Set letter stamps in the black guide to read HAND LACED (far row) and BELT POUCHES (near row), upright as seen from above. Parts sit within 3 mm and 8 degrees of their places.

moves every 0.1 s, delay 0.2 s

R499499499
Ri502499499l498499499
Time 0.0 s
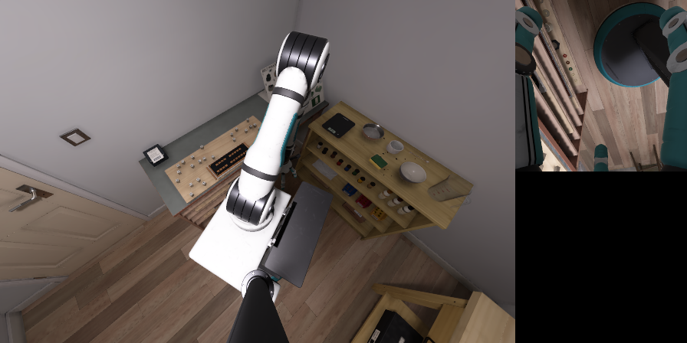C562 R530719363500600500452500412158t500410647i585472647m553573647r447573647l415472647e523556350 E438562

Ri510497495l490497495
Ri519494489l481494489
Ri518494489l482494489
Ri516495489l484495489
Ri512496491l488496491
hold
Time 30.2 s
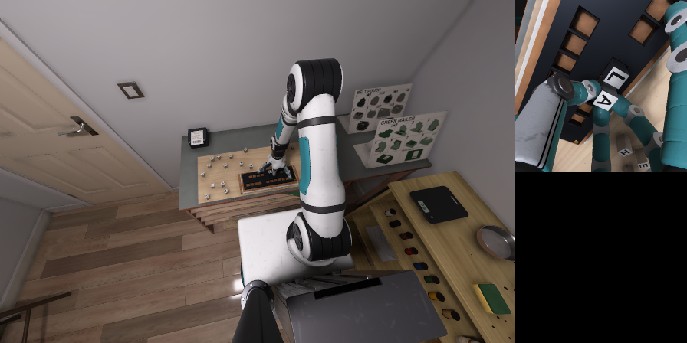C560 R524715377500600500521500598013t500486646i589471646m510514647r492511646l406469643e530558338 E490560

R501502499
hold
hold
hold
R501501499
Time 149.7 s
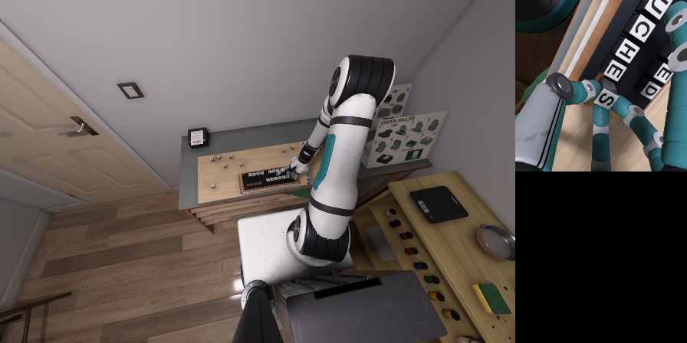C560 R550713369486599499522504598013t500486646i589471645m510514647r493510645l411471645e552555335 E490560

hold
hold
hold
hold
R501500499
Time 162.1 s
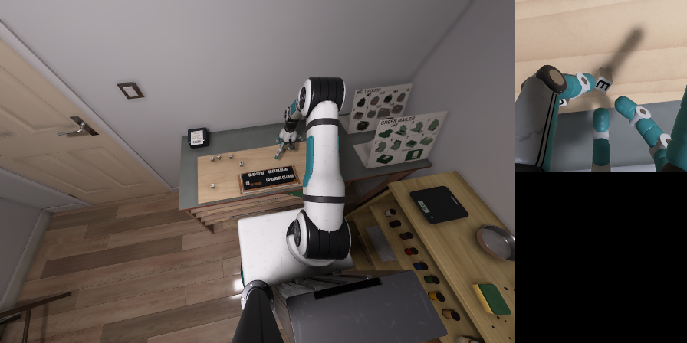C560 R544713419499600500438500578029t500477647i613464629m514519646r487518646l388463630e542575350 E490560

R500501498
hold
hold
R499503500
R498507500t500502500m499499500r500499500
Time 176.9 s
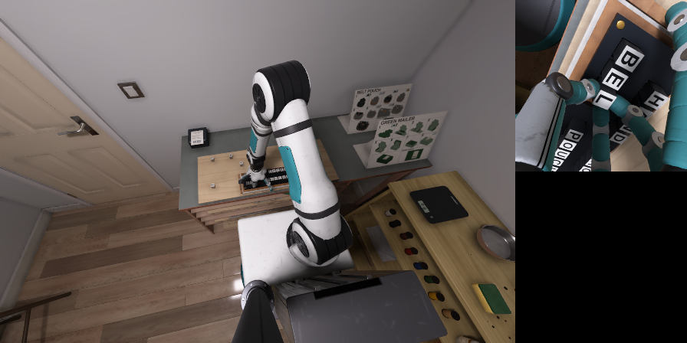C560 R498716360500600500524500597014t500485646i589471645m509513647r492511646l409470645e511556331 E490560

R502501499
R502503499t500506496m495490494r502499499
Rt500502499m498497498r501500500
R501500500t500499500m500501500r500501500
hold
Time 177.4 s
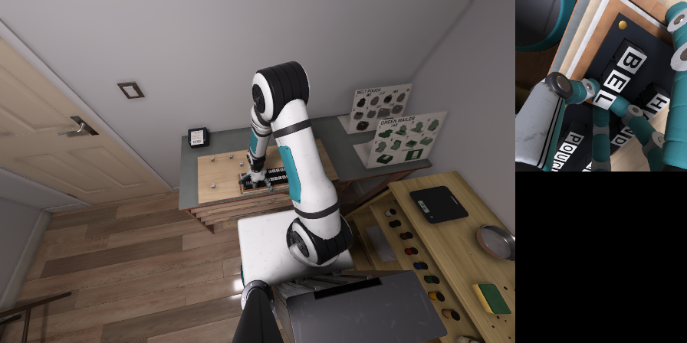C560 R498717359500600500524500597014t500484646i589471645m509513647r492511645l409470645e511557332 E490560

R501498499m501500500r499501500
R501495499t500499500m501500500r499501500
R501491499t500497500m502502500r498503500
R501486499t500494499i508497496m503505499r496505500l493498496
R500482499500499500500t500495500i513496493m503504500r496505501l487496492
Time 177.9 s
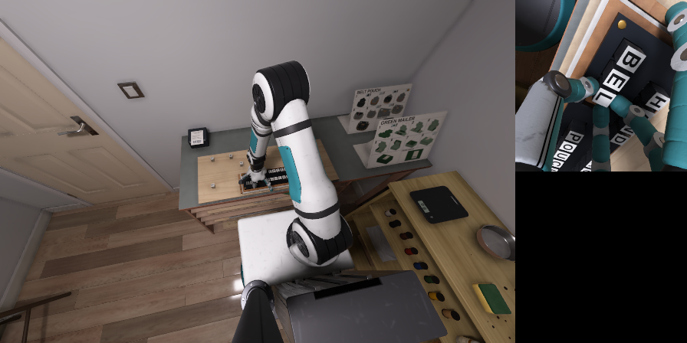C560 R498716360500600500525500597018t500482647i589471645m510515647r491512645l409470645e511556331 E490560

R495484499500496500500t500497500i513496492m502503500r497504501l487496492
R488489499500491500500i513496491m501501500l488496491
R474494499500481500500i511496492l490497492
R462497498500473500500i508497494l492498493
R452498497500466500500i505498495
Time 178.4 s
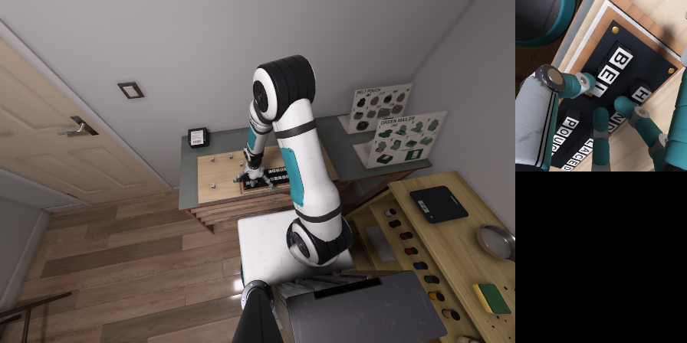C560 R494709360500600500515500599029t500477646i605466635m513519647r487517646l395466635e512551327 E490560

R447499497500461500500r500501500l497499497
R444499497500459501500i502499498
R444499497500459501500i502499498
R444498497500459501500
R445499497500459500500i502500498
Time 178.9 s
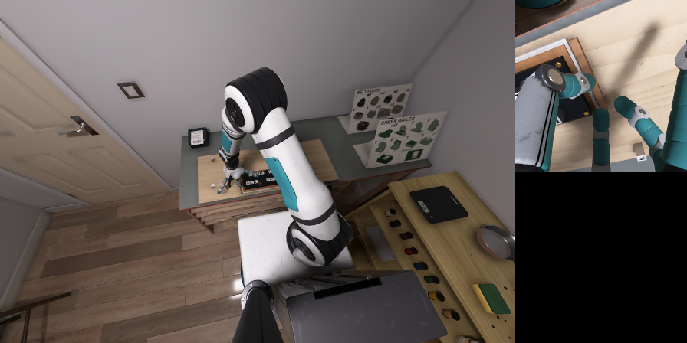C560 R467708359500600500449500586030t500477646i610464632m513519647r487518646l388464629e499555322 E490560

R450501498500463500500
R457505498500469501500i501500499
R470510498500478501500
R483513498500486501500
R493512499500493501500
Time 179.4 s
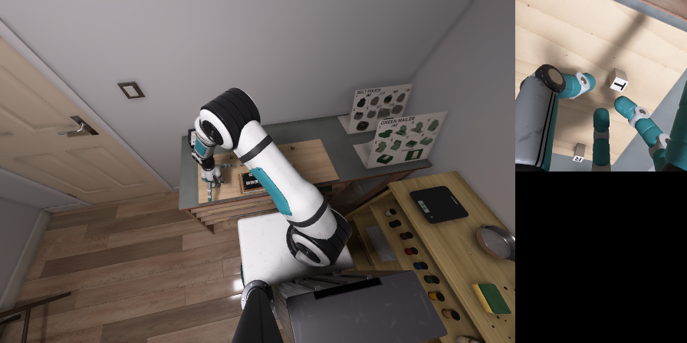C560 R440710358501600500407500537030t500477646i613464629m513519647r487518646l387464629e486563319 E490560

R499509500
R501505500
hold
hold
hold
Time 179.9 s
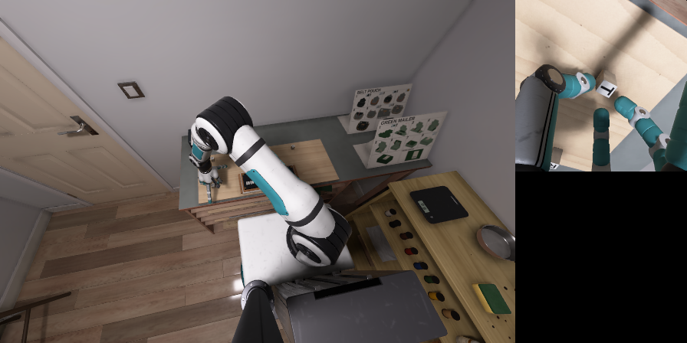C560 R437715358500600500404500528030t500477646i613464629m513519647r487518646l387464629e482569320 E490560

R500502499
R499506499t500501500m499498500r500499500
R500510499m500499500r499500500
R501511499t500504498i498500502m498497498r502497499l502501502
R501508499t500501500i500499500m499499500r500500501l499500500
R501504499t500504500m497496500r502497500
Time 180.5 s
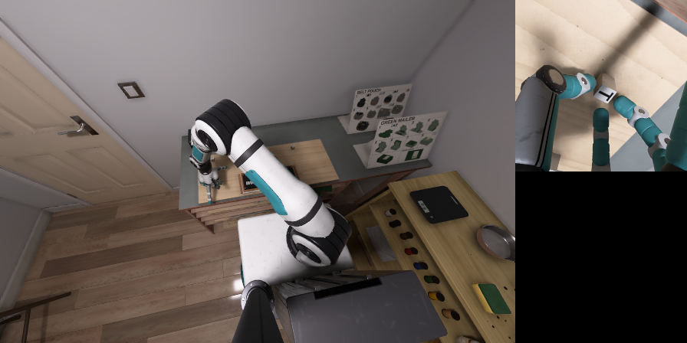C560 R436719358500600500404500528028t500478646i613464629m513518647r487518646l387464629e481571321 E490560

Rt500506501i501500499m496494501r504495501
Rt500509501m497496500r503496500
Rt500504500m497495500r503496500
Rt500501499m499498499
R501498500t500504497i500500499m497494497r502497498l502500502
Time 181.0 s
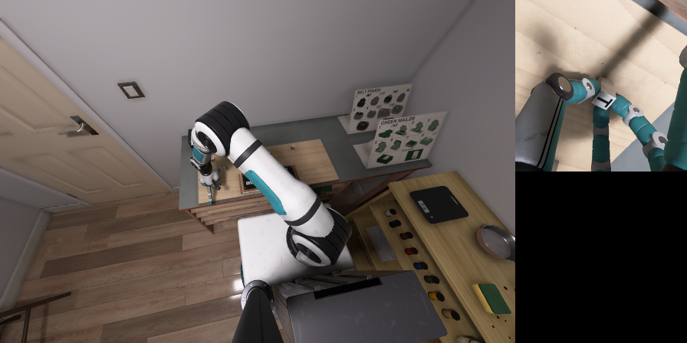C560 R436721358500600500404500528017t500484648i612464630m510514648r490513647l387463629e480573321 E490560

R501495499t500508495i498501502m495492495r504495496l506501505
R501485499t500511494i495502505m494491494r505494495l506502505
R502476499500501500500i494502505l506502505
R508471500500505500500t500509496i493502505m495492495r503497498l506502505
R516470500500510500500t500508496i494502504m496493496r502498499l506502505
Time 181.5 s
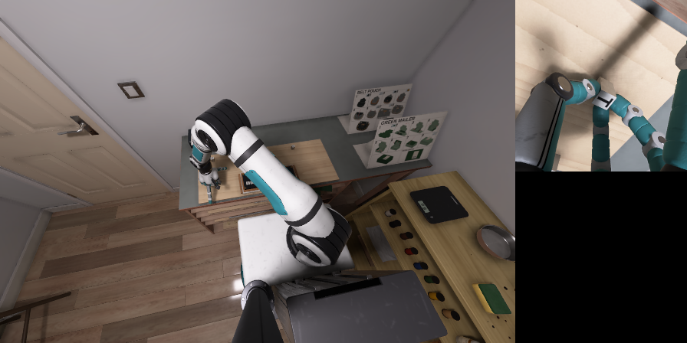C560 R436717358500600500404500528014t500485646i607465634m509513647r492511645l392465633e481571320 E490560

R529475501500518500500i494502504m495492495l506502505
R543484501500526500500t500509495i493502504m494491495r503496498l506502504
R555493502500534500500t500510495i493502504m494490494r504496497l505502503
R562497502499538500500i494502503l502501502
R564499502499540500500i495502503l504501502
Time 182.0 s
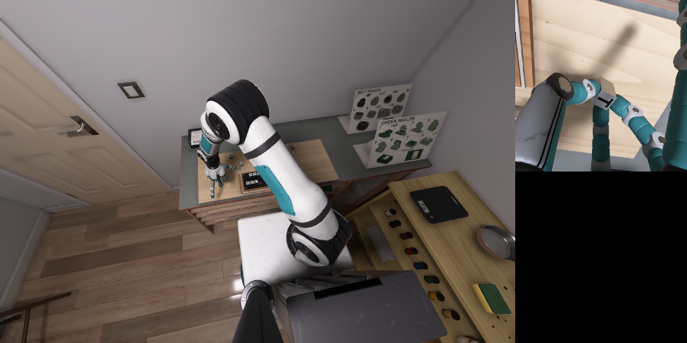C560 R451705358500600501418499557014t500485646i597468641m509513647r492511646l401468640e490559318 E490560

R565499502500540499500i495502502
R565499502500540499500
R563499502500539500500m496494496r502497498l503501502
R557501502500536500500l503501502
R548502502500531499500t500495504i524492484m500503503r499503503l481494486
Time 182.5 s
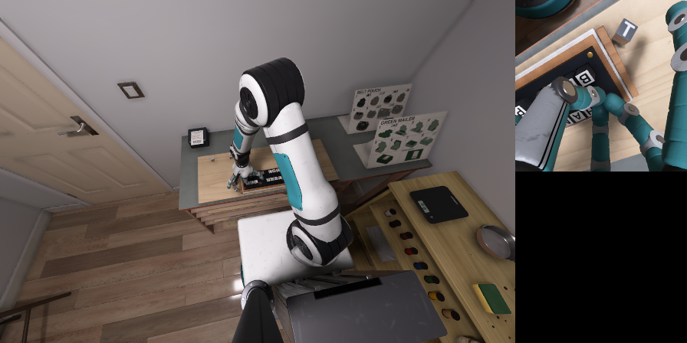C560 R484705360499600500479500598001t500494642i589471645m506506644r493508643l406469643e506551322 E490560

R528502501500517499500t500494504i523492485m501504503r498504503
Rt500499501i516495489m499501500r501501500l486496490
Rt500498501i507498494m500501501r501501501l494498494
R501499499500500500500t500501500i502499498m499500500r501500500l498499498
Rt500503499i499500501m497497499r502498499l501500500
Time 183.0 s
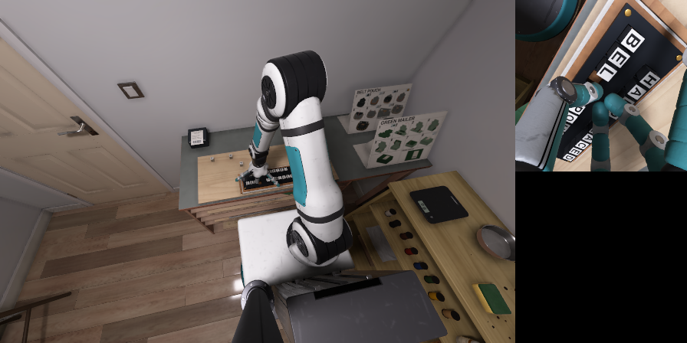C560 R500706360500600500514500599006t500490645i610464632m507509645r492509645l389464631e516549326 E490560

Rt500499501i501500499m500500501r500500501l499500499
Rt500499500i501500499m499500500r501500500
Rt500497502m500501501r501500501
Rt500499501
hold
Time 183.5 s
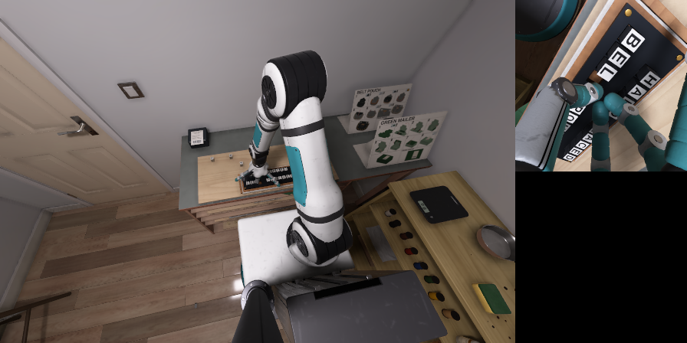C560 R500706360500600500514500599007t500490646i612464630m507509647r492510646l388464630e516549326 E490560

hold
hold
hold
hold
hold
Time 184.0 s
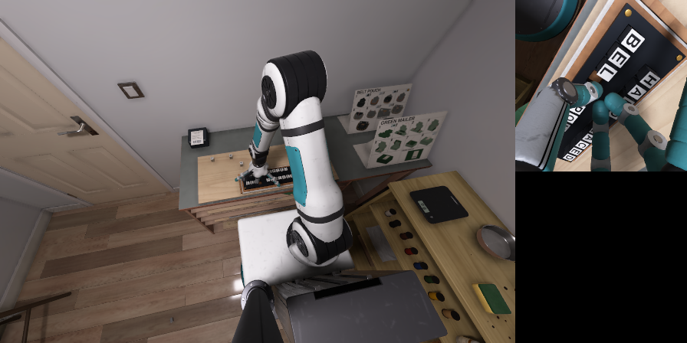C560 R500706360500600500514500599007t500489647i613464629m507509647r492510647l388464630e516549326 E490560

hold
B500501503
B501504509
B501509517
B502513526
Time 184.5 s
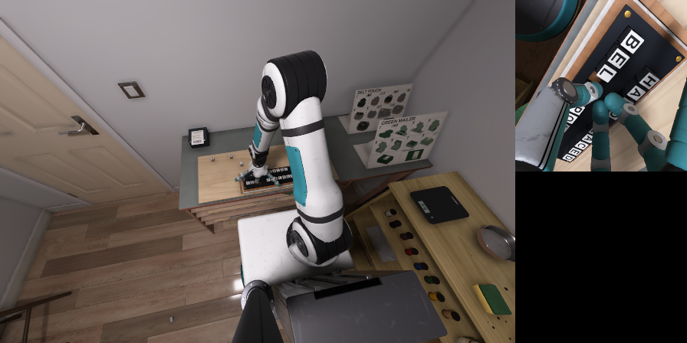C560 R500706360500600500514500599007t500489647i613464629m507509647r492510647l388464629e516549326 E490560

B502517534
B502521542
B502525548
B503528555
B503530562
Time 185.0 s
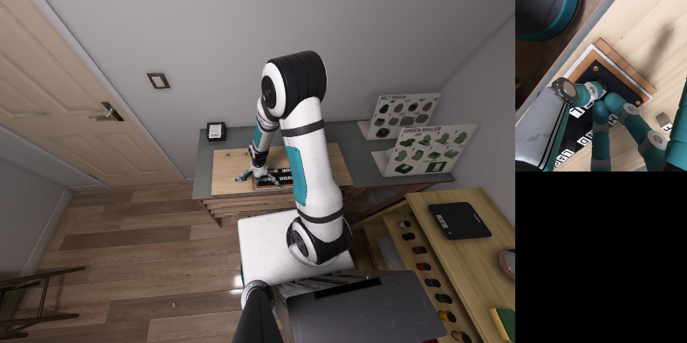C560 R500706360499600500514500599007t500489647i613464629m507509647r492510647l388464629e518549326 E490560

B503533568
B502536572
B502538576
B503539579
B503541582
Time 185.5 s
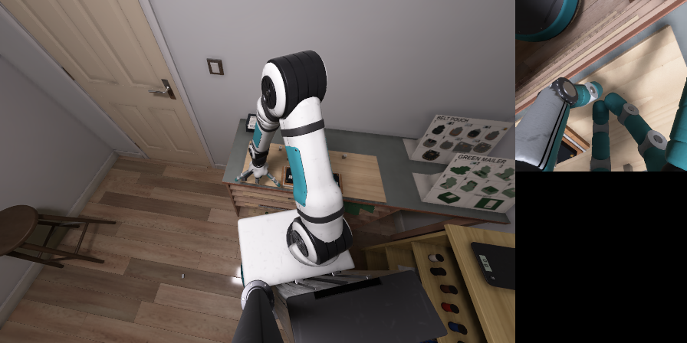C560 R500706360500600500514500599007t500489647i613464629m507509647r492510647l388464629e519549326 E490560

B503542583
B503542584
B503541584
B502541583
B502541581
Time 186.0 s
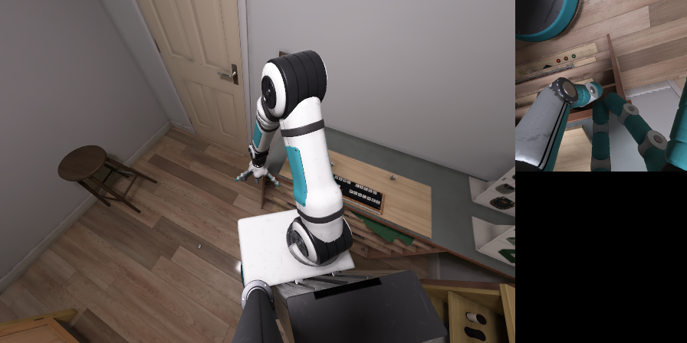C560 R500706360500600500514500599007t500489647i613464629m507509647r492510647l388464629e520549326 E490560

B503539579
B503537575
B503535571
B503533566
B502530560
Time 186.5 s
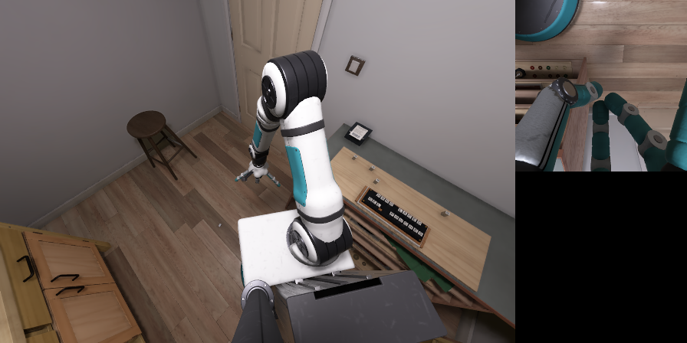C560 R500706360500600500514500599007t500489647i613464629m507509647r492510647l388464629e520549326 E490560

B502527554
B502523547
B502519540
B502515532
B502512524
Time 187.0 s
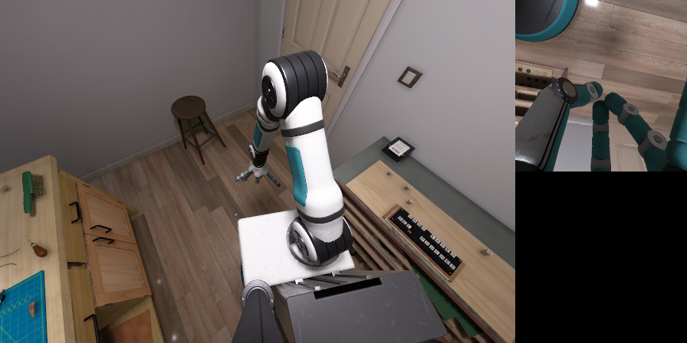C560 R501706360500600500514500599007t500489647i613464629m507509647r493510647l388464629e518549326 E490560

B501508515
B500504507
hold
hold
hold
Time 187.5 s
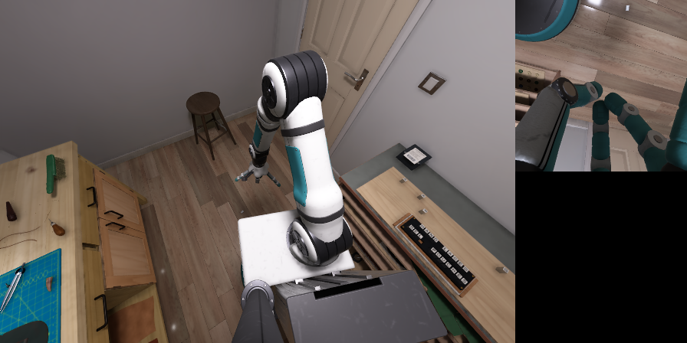C560 R501706360500600500514500599007t500489647i613464629m507509647r493510647l388464629e516549326 E490560

hold
R497503500500501500500t500499500
R492509501500503500500t500496500m502503500r498503500
R484517504500507500500t500492500m504506500r496506500
R477525506500510500500t500490500m506509500r495508500
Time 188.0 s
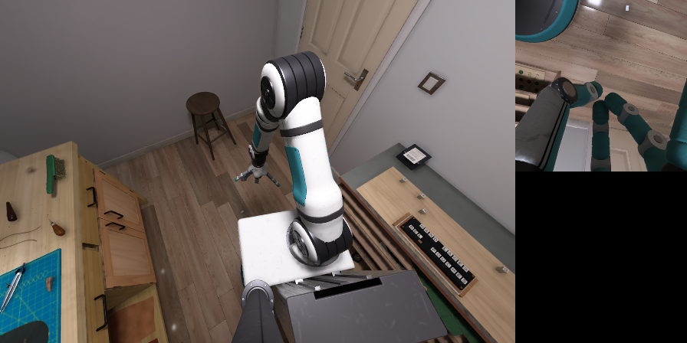C560 R499707361500600500515500599008t500488647i613464629m507509647r492510647l388464629e515549326 E490560

R471532508500512500500t500489500m507510500r494510500
R466536508501513500500t500489500m507510500r493510500
R465537508501514501500t500489500m507510500r493510500
R465537509500514501500t500492500m505508500r494508500
R465537509500514501500
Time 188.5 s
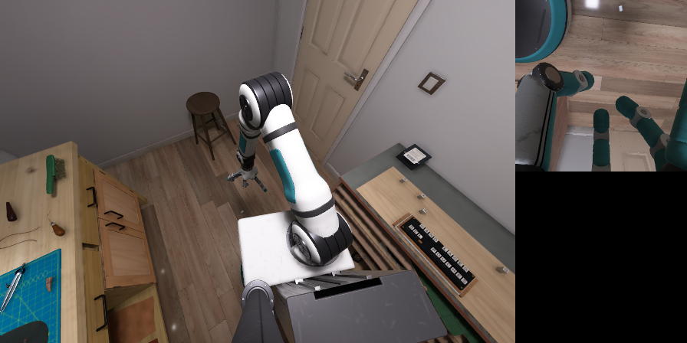C560 R484723365501600500535500594037t500473647i613464629m515521647r485521647l388464629e504563333 E490560

R464538509501514501500r498502500
R465538509501514501500m501501500
R466537509500513500500
R469533508500512500500
R473528506501511501500
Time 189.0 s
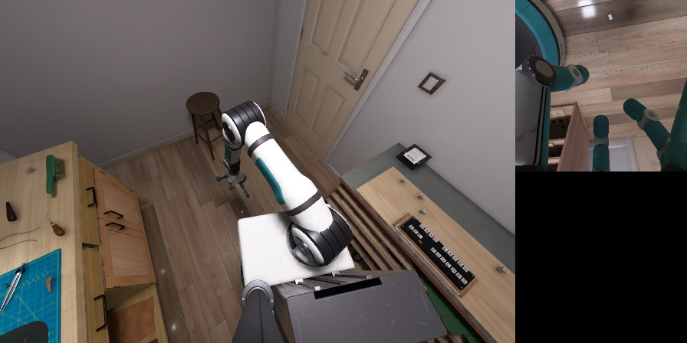C560 R465744370500600500558500581051t500467647i613464629m519527647r480527647l388464629e490585338 E490560

R481519504501508501500
R489511503501505501500
R495504502
hold
hold
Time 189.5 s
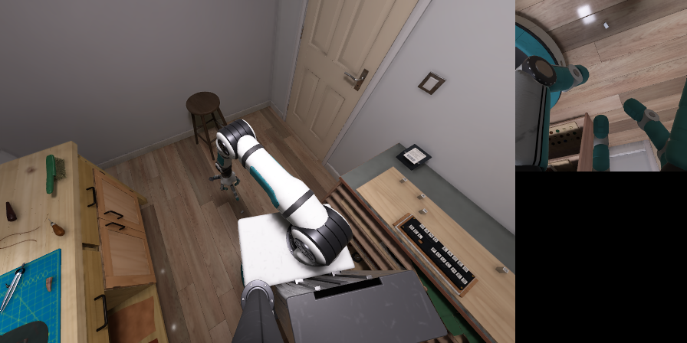C560 R454756373500600500570500571051t500467647i613464629m520527647r480527647l388464629e484601338 E490560

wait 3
R501500499
R501503499e500506500
R501507499
R501511499e500513500
R500513500e500516500
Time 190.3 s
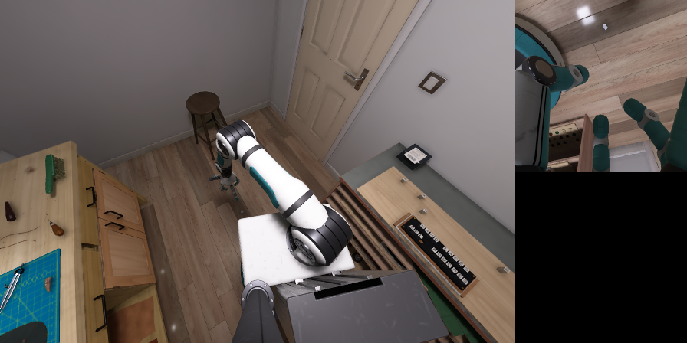C560 R454756373500600500570500572051t500467647i613464629m520527647r480527647l388464629e483601338 E490560

R501517499e500519500
R501518500e500521500
R501522500e500524500
R501525499e499527500
R501526499e499528500
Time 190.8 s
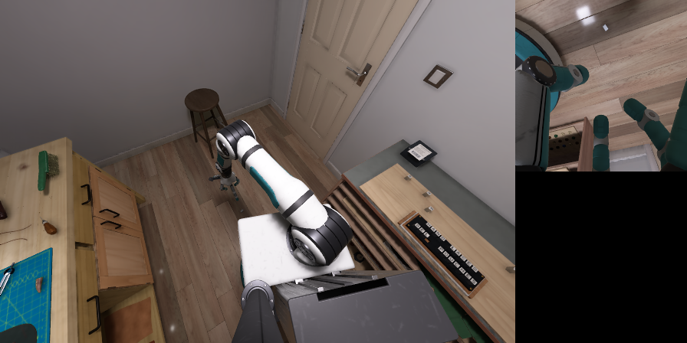C560 R454756373500600500570500572051t500467647i613464629m520527647r480527647l388464629e483601338 E490560

R501524499e499526500
R501521499e500523500
R501521499e500523500
R501521499e500524500
R501522500e500525500
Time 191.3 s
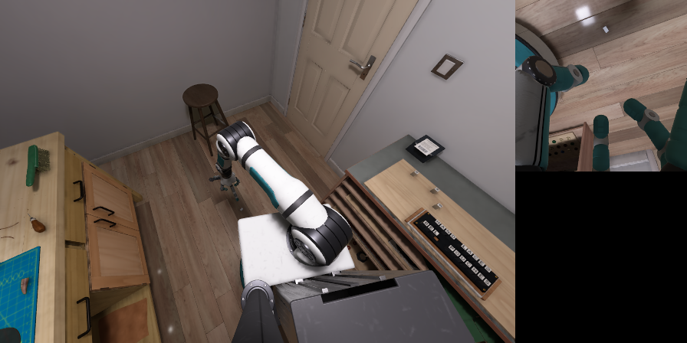C560 R454758373500600500570500572051t500467647i613464629m520527647r480527647l388464629e483602338 E490560

R500522500e500525500
R501522499e500525500
R501522499e500524500
R501522499e500524500
R501522500e500525500
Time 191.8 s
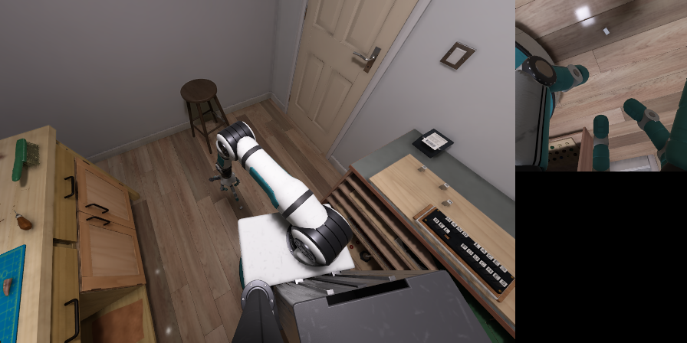C560 R454758373500600500570500572051t500467647i613464629m520527647r480527647l388464629e483602338 E490560

R500522500e500525500
R500521500e500524500
R501521499e500524500
R501522499e500524500
R501523499e500525500
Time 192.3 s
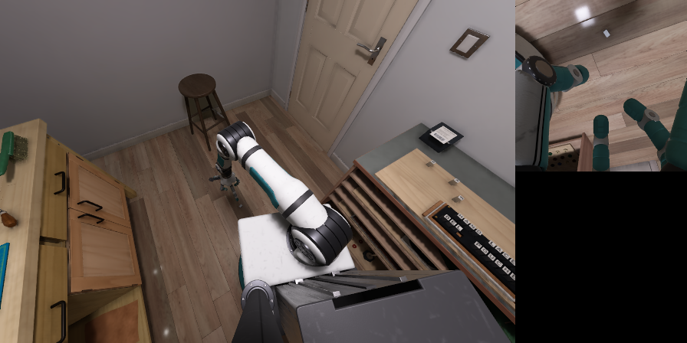C560 R454758373500600500570500572051t500467647i613464629m520527647r480527647l388464629e483602338 E490560

R500523500e500525500
R500521500e500523500
R501521499e500523500
R501521499e500523500
R501522499e500524500
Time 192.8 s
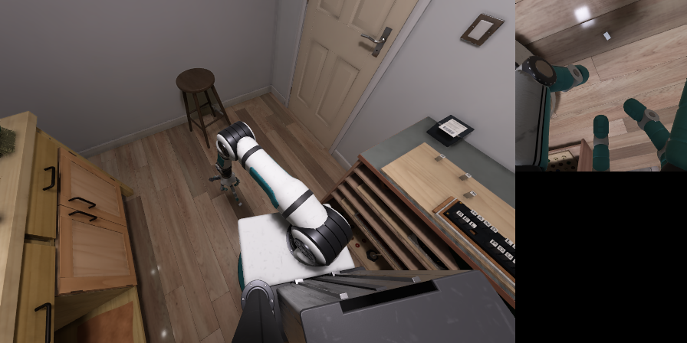C560 R454758373500600500570500572051t500467647i613464629m520527647r480527647l388464629e483602338 E490560

R500521500e500524500
R500521500e500523500
R501520500e500522500
R501521499e500523500
R501522500e500524500
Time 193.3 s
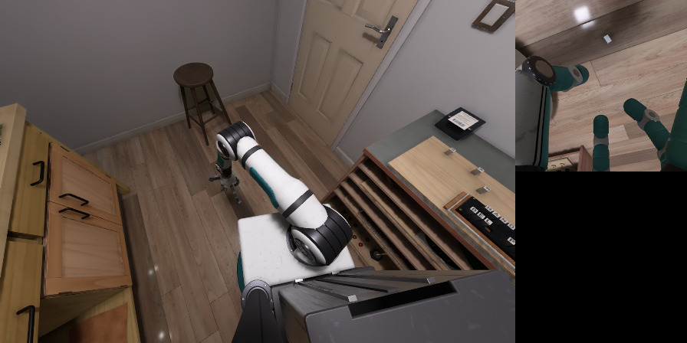C560 R454758373500600500570500572051t500467647i613464629m520527647r480527647l388464629e483602338 E490560

R500521500e500524500
R500521500e500524500
R500522499e500525500
R501523499e500525500
R501522500e500524500
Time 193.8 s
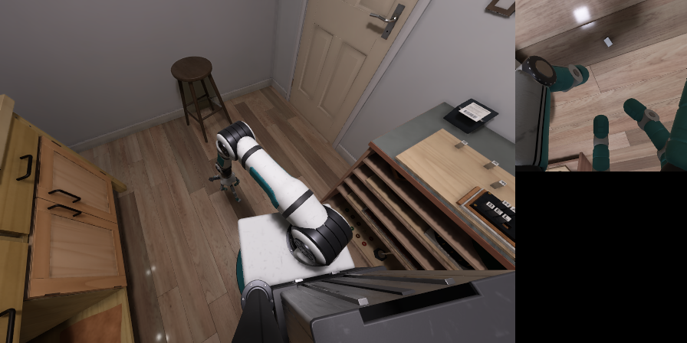C560 R454757373500600500570500572051t500467647i613464629m520527647r480527647l388464629e483602338 E490560

R501520500e500522500
R500517500e500520500
R500514499e500517499
R500511499
R500507500e500509500
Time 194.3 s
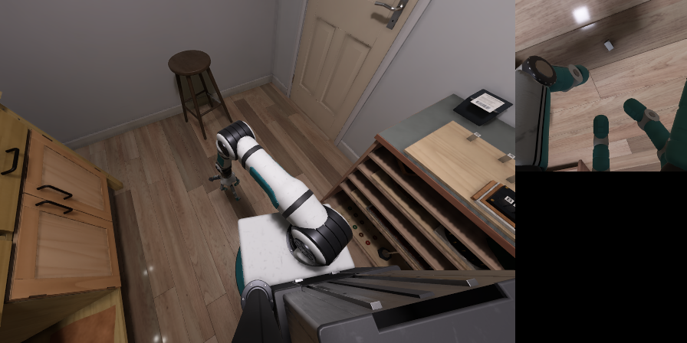C560 R454757373500600500570500572051t500467647i613464629m520527647r480527647l388464629e483602338 E490560

R500503501
hold
hold
hold
hold
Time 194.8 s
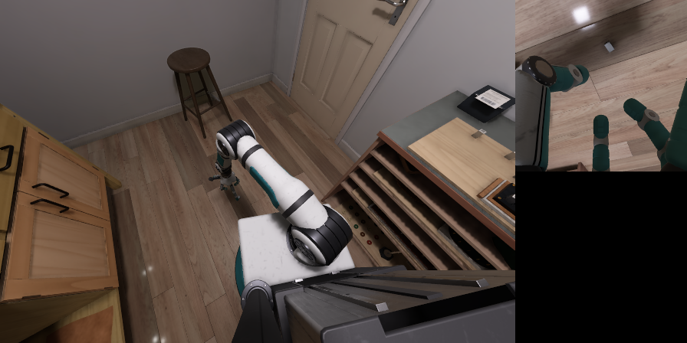C560 R454756373500600500570500572051t500467647i613464629m520527647r480527647l388464629e483602338 E490560

R501502499e500504500
R501505499
R500510500e500512500
R500514500e500517500
R501520499e500522500
R500523500e500525500
